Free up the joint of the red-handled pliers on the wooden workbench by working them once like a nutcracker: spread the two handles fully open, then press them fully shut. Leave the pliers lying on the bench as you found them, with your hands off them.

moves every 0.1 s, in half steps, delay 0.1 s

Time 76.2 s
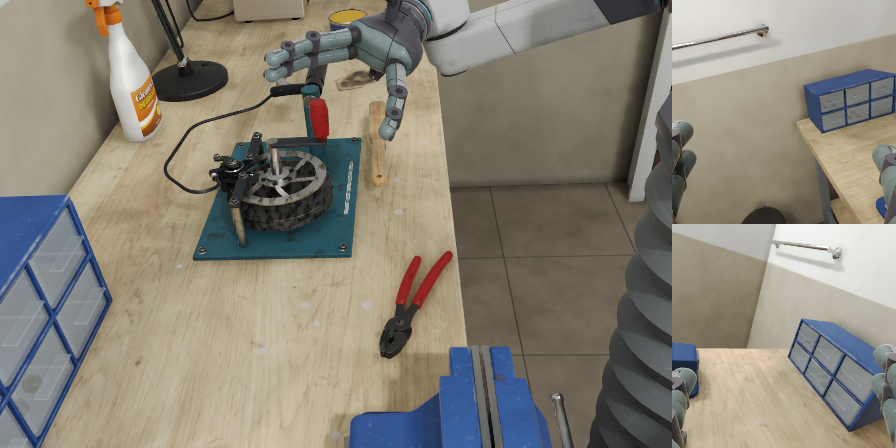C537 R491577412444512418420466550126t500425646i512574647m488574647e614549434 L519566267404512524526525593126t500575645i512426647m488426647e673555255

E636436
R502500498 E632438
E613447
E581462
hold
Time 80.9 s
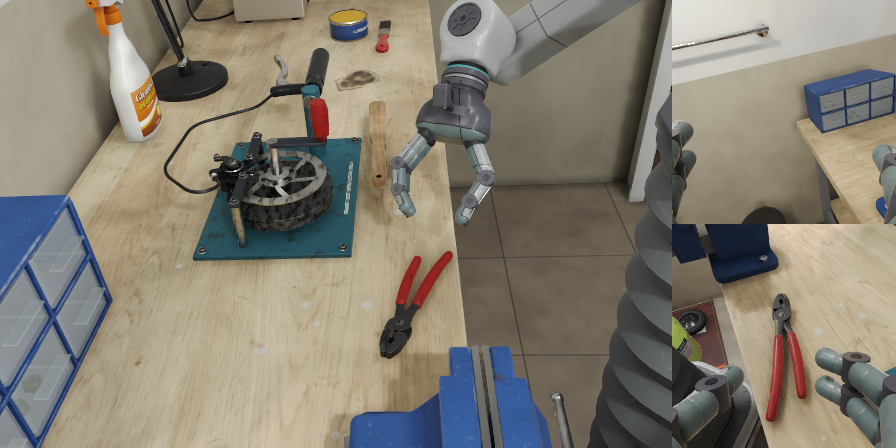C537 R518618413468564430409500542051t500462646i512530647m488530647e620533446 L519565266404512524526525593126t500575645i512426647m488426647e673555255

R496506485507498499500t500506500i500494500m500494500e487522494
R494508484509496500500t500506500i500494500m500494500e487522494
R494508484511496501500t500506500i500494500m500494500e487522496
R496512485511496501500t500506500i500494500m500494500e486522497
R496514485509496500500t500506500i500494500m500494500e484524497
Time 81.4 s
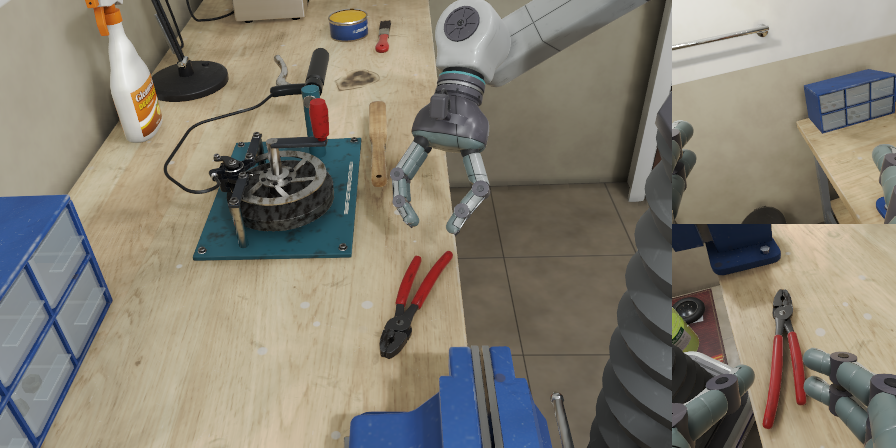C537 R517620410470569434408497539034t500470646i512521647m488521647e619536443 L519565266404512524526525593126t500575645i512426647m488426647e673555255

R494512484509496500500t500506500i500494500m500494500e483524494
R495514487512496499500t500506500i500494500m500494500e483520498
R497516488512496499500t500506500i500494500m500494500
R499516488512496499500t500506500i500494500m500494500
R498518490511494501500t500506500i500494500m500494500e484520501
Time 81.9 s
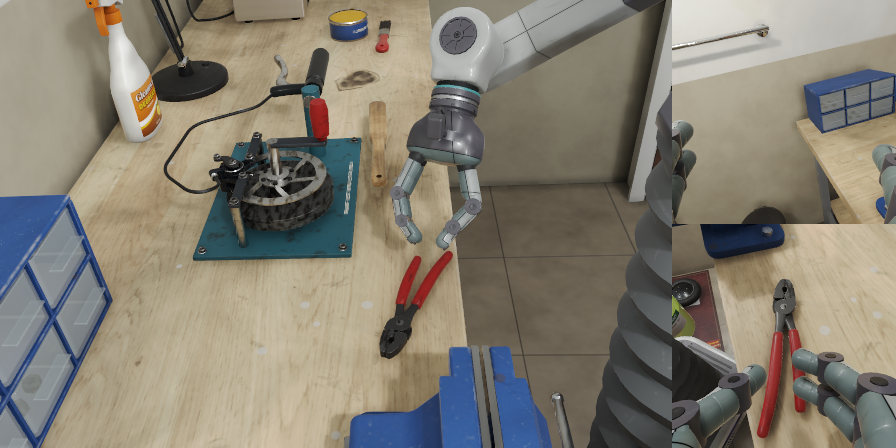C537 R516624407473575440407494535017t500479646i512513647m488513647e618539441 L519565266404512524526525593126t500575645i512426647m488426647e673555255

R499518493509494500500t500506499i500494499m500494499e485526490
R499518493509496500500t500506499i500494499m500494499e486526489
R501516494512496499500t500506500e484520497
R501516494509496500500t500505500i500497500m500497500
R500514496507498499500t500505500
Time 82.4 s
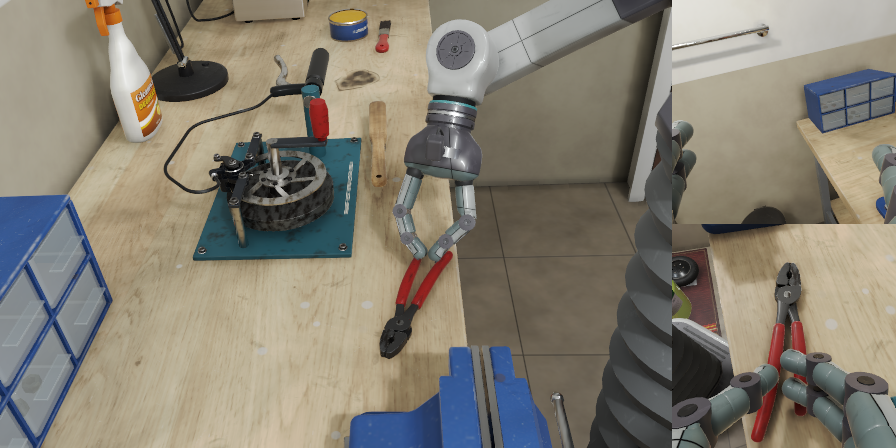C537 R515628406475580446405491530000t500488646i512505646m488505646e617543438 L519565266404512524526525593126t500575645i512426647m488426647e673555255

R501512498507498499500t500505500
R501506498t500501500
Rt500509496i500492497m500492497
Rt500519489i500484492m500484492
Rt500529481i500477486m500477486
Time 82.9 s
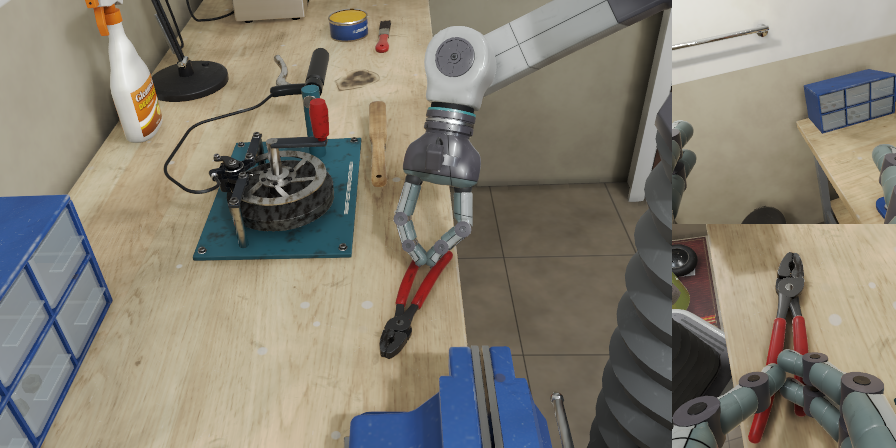C537 R515630406476582448405490529000t500494645i512502646m488502646e616544438 L519565266404512524526525593126t500575645i512426647m488426647e673555255

Rt500521486i500483490m500483490
Rt500514492i500489494m500489494
Rt500506496i500495497m500495497
R502502496t500500499i500499500m500499500
Rt500497501i500502501m500502501
Ri500502501m500502501
R504500497t500498500
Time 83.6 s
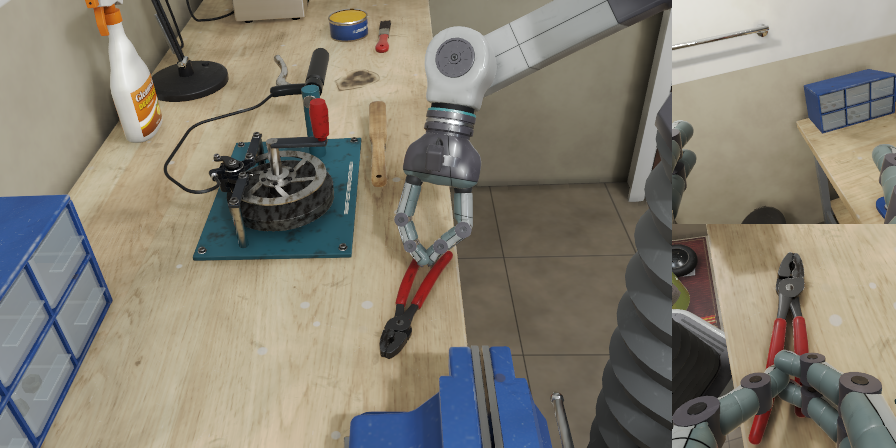C537 R515630406476582448405490529000t500494644i512502646m488502646e616544438 L519565266404512524526525593126t500575645i512426647m488426647e673555255

Rt500499500
hold
R501504498
R502506501
R502508501
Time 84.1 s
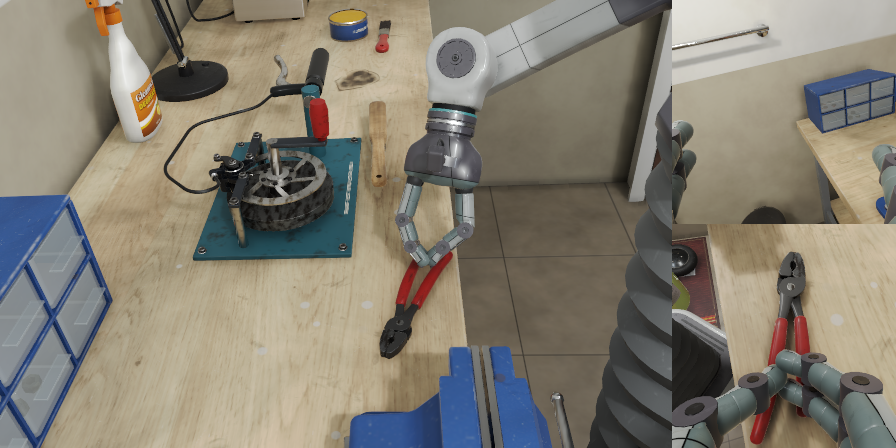C537 R515631406476582448405490529000t500494644i512502646m488502646e617544438 L519565266404512524526525593126t500575645i512426647m488426647e673555255

R502508501
R501510498
R501512498
R501512498
R501512498t500501500
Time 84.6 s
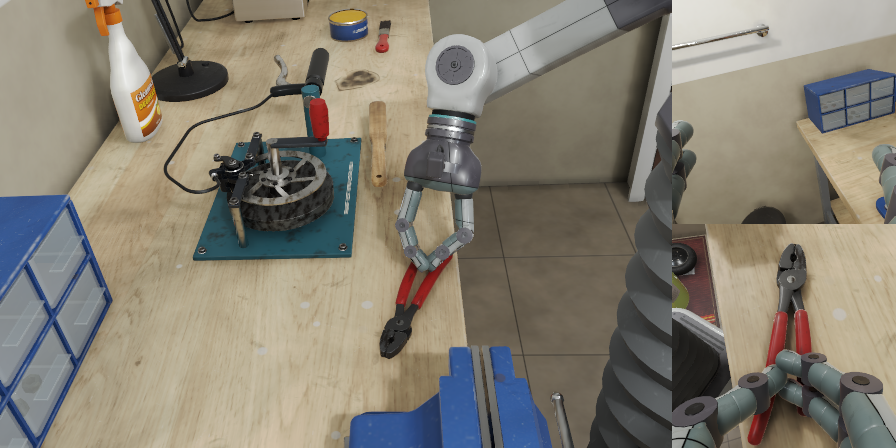C537 R515633406476582448405490529000t500494644i512502646m488502646e616545438 L519565266404512524526525593126t500575645i512426647m488426647e673555255

R504514497t500506498i500495498m500495498
R504516497t500516491i500486492m500486492
R501498498t500525483i500477486m500478487
R501496498m500479487
L500502496
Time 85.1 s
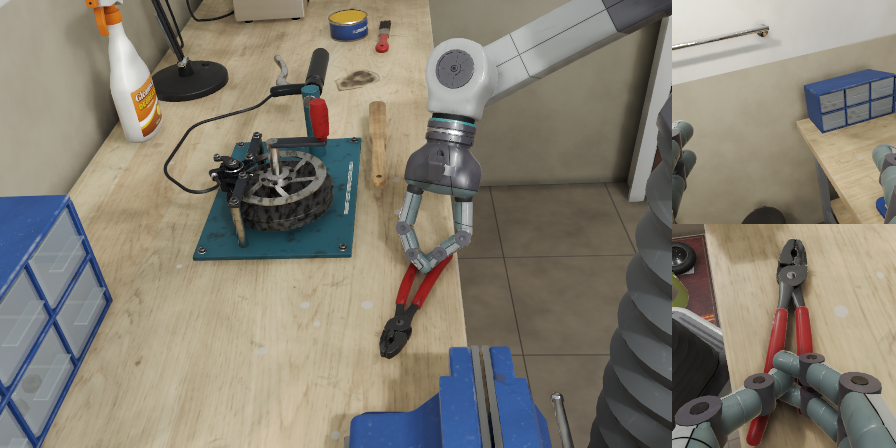C537 R515633407476582448405490529000t500500641i512499644m488499644e615545438 L519565266404512524526525593126t500575645i512426647m488426647e673555255

L503502495
Rt500521486
hold
R504500497t500518487i500484490m500484490
R504502497t500501497i500501498m500501498
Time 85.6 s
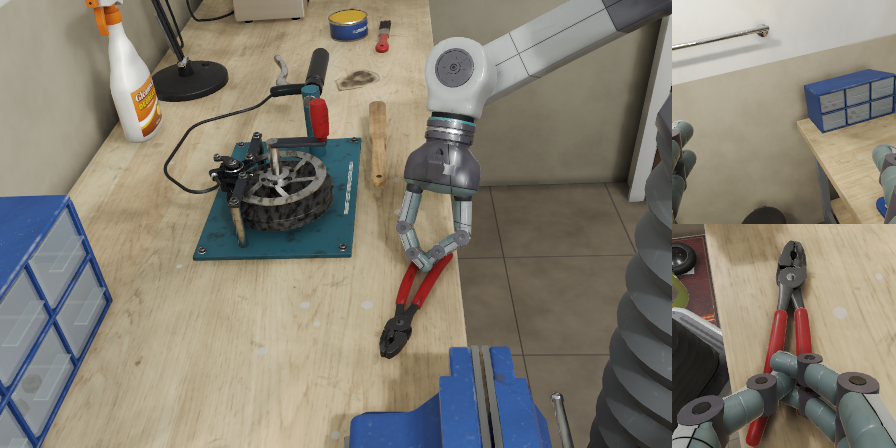C537 R515634406476582448405490529000t500500641i512499644m488499644e616545438 L519565266404512524526525593126t500575645i512426647m488426647e673555255

Rt500476503i500524503m500524503
R501504498t500467504i500531503m500531503
hold
Rt500472503i500521501m500526501
Rt500480501m500519500
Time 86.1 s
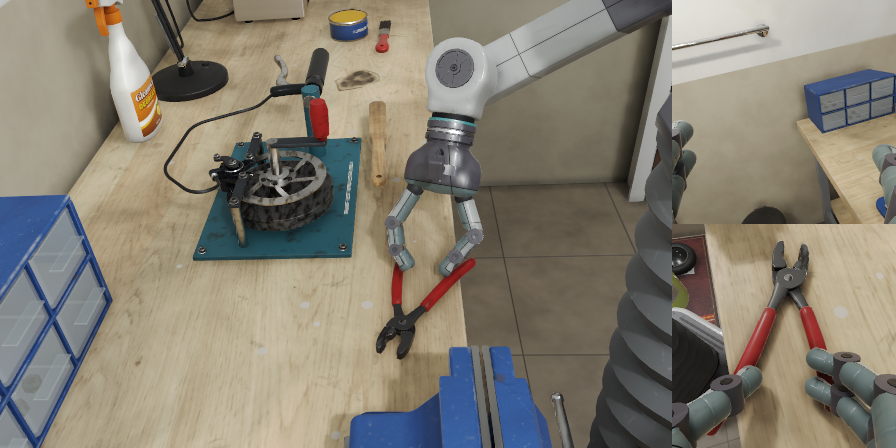C537 R515634407476582448405490529037t500472644i512527647m488525647e616545438 L519565266404512524526525593126t500575645i512426647m488426647e673555255

Rt500485501m500515500
R502500496t500486501i500502500m500515500
R503494495t500487502m500515500
R503488495
R502480496m500509501
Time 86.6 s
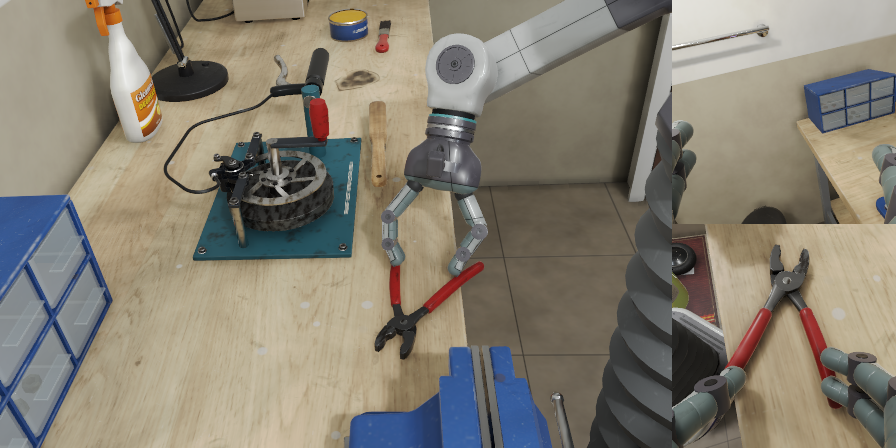C537 R515632407476582448405490529058t500461645i512535647m488537646e616545438 L519565266404512524526525593126t500575645i512426647m488426647e673555255

R501478498t500509499i500495499m500492500
Rt500525496i500486497m500479498
R502496496t500500499i500500499m500499501
Rt500497501i500504501m500501501
Rt500496501i500505501m500501501
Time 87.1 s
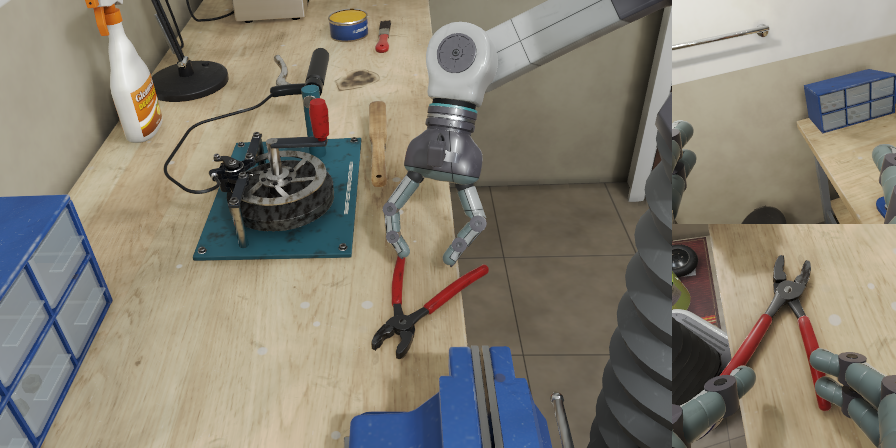C537 R515629406476582448405490529047t500467644i512528645m488533646e617543438 L519565266404512524526525593126t500575645i512426647m488426647e673555255

R500500496497500501500t500499501i500506501m500501500
R498500490494500504500t500494500i500509500m500506500
R497500483489500504500t500487500i500515500m500513500
R498502477486500506500t500483500i500518500m500517500
R497506474483502507500t500487500i500514500m500514500
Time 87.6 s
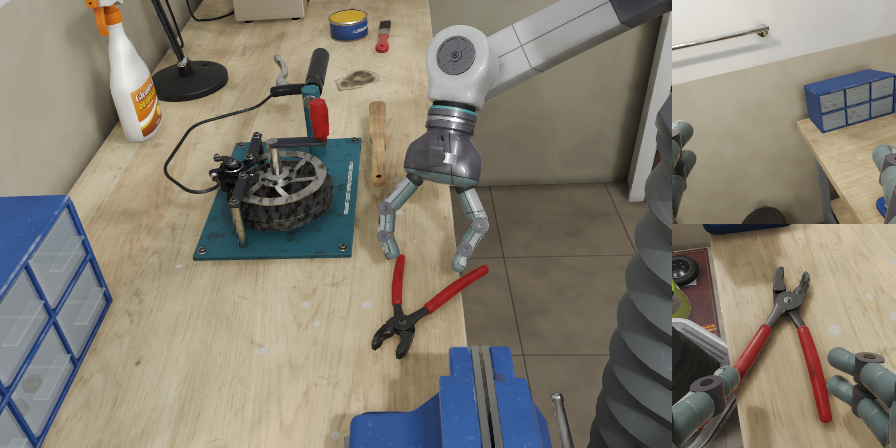C537 R515629404474578444405490529070t500456646i512543647m488543647e617544437 L519565266404512524526525593126t500575645i512426647m488426647e673555255

R499514475483502507500t500492500
R498522481484502506500
R499524488484500506500
R499522493486500506500
R502518496491502505500
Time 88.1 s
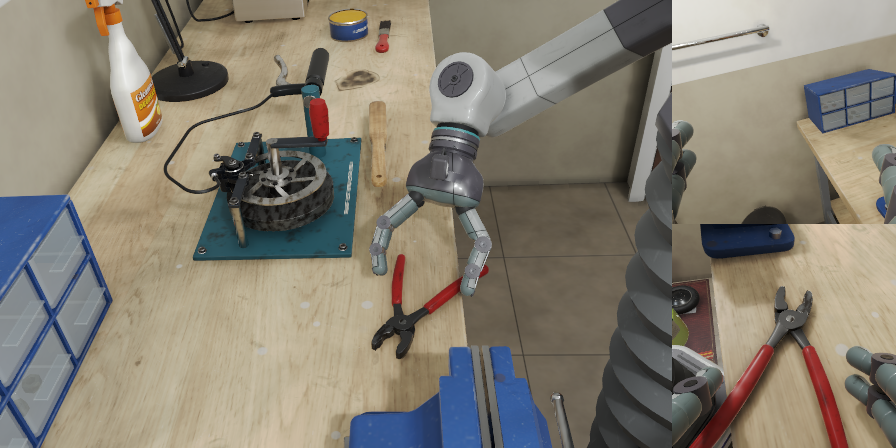C537 R514633399469567433406489532091t500445646i512553647m488554647e616548432 L519565266404512524526525593126t500575645i512426647m488426647e673555255

R502512496494502504500
R501506498
hold
hold
Rt500506500i500494500m500496500
Rt500526500i500477500m500476500
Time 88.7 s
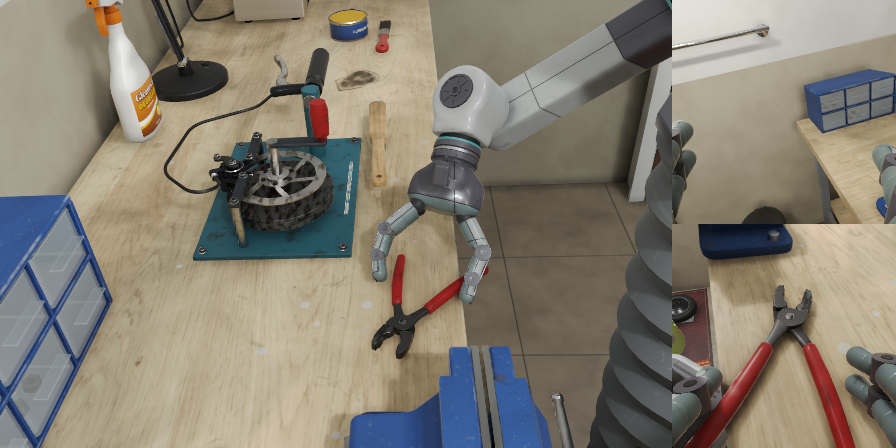C537 R514635399467564430406488533091t500445646i512553647m488554647e615550430 L519565266404512524526525593126t500575645i512426647m488426647e673555255

Rt500528500m500477500
Ri500480500m500479500
Rt500526495i500485500m500479498
Rt500528491m500479496
Rt500526489m500478494
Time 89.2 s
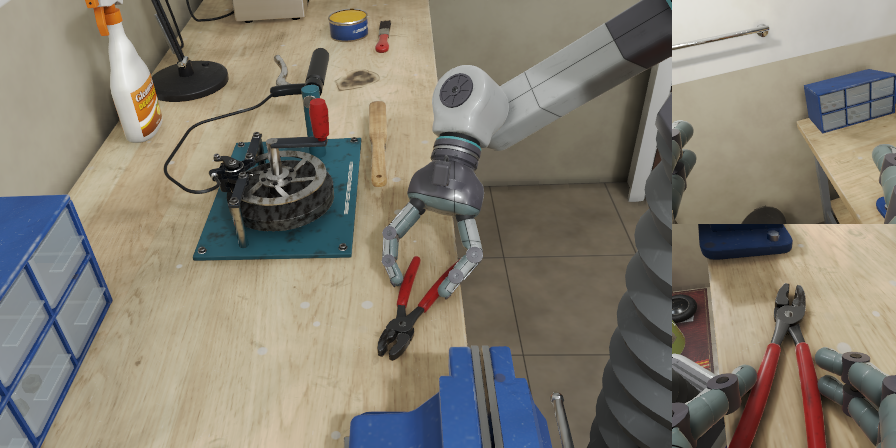C537 R514635399467564430406488533038t500474646i512529647m488530647e615550430 L519565266404512524526525593126t500575645i512426647m488426647e673555255

Rt500514493m500479494
Rt500503497m500478493
Rt500493501
hold
Rt500489504m500504501
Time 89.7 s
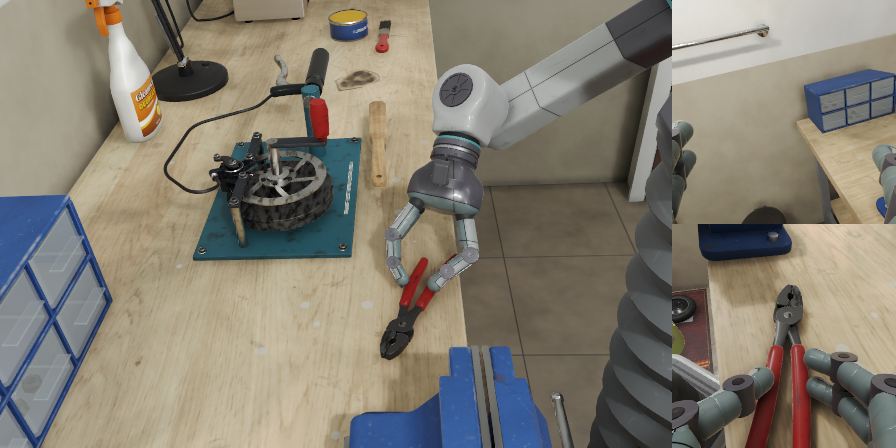C537 R513634399467564430406488533022t500483642i512523647m488522646e615550430 L519565266404512524526525593126t500575645i512426647m488426647e673555255

Rt500492503
R506504496t500499501m500504501
R504498497t500506497i500501500m500498499
R501484498498500499500t500506497i500502500m500497499
R503468499499502497500t500502498i500503500m500499499
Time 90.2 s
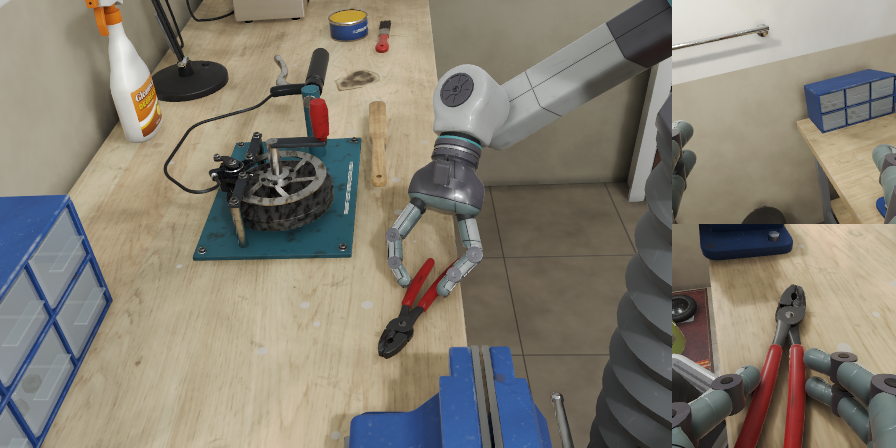C537 R514634399467564431406488533030t500476645i512523647m488523646e615550430 L519565266404512524526525593126t500575645i512426647m488426647e673555255

R504450502497504496500t500495501i500506500m500505501e503476539
R505434504495506496500t500487502i500511500m500512501e509464546
R508424511494508495500t500482502i500515499m500517501
R510418516492510494500t500479501i500517499m500520500
R514422518492512494500t500479500i500518499m500520500
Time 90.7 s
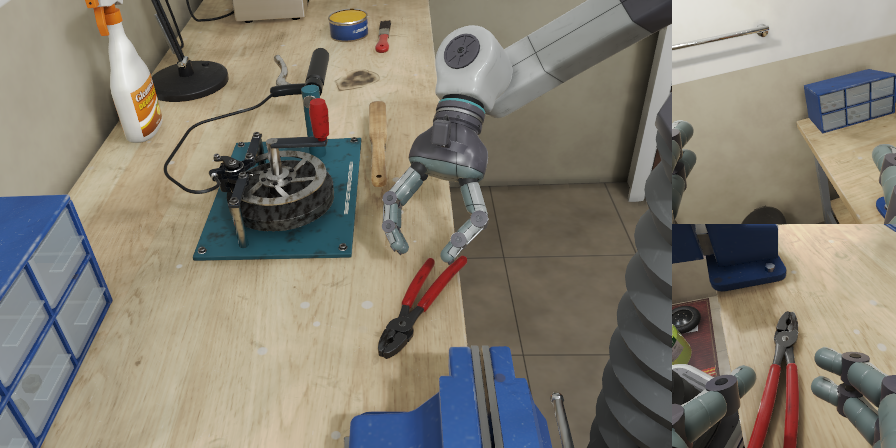C537 R514620401466563430408493538047t500468645i512533647m488530646e620541436 L519565266404512524526525593126t500575645i512426647m488426647e673555255

R515432520492512494500t500480500i500519500m500520500
R514446518492510494500t500482500i500519500m500520500
R509464513494506495500t500480500i500519500m500519500e503480521
R505482507t500481500i500519500m500519500e493490523
Rt500487500i500512500
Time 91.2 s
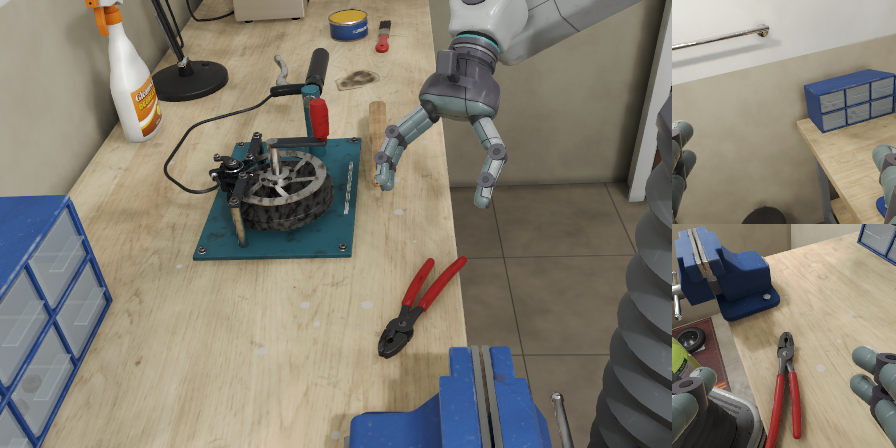C537 R517604406464561429411500546106t500438645i512561647m488560647e626531438 L519565266404512524526525593126t500575645i512426647m488426647e673555255

Ri500507500m500507500
Rm500502500
hold
hold
hold
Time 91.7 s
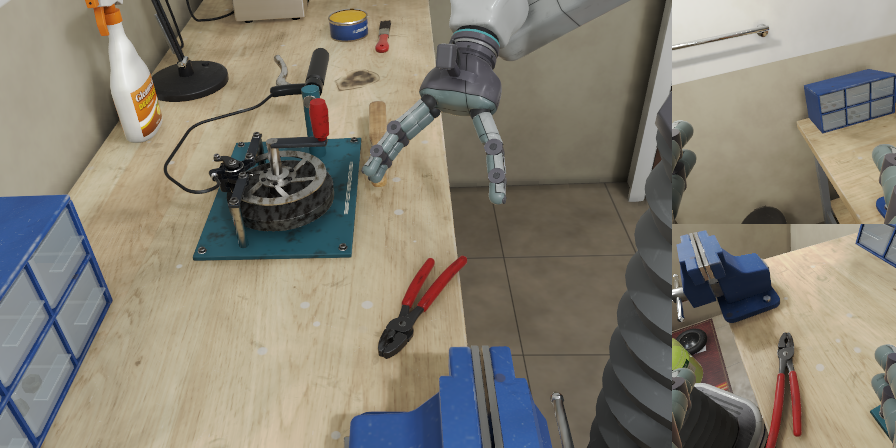C537 R518603407464560429411501546126t500425645i512574647m488574647e626530438 L519565266404512524526525593126t500575645i512426647m488426647e673555255

hold
hold
hold
hold
hold
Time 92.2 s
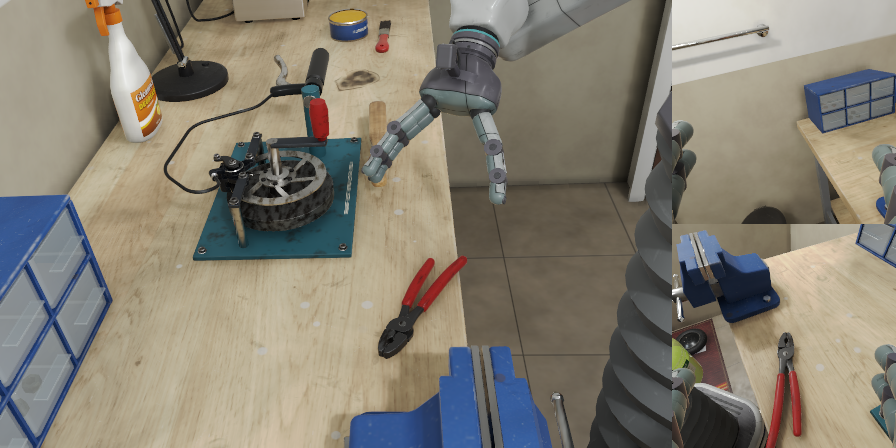C537 R517603407464560429411501546126t500425645i512574647m488574647e626530438 L519565266404512524526525593126t500575645i512426647m488426647e673555255

hold
hold
hold
hold
hold
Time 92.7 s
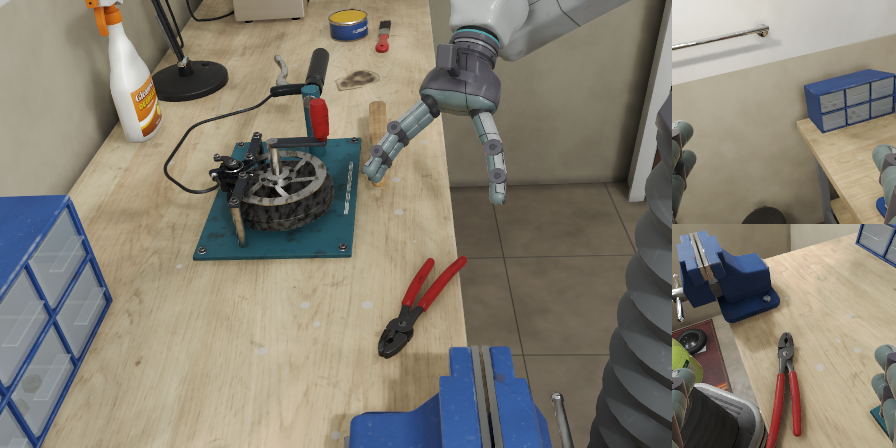C537 R517603407464560429411501546126t500425645i512574647m488574647e626530438 L519565266404512524526525593126t500575645i512426647m488426647e673555255

done
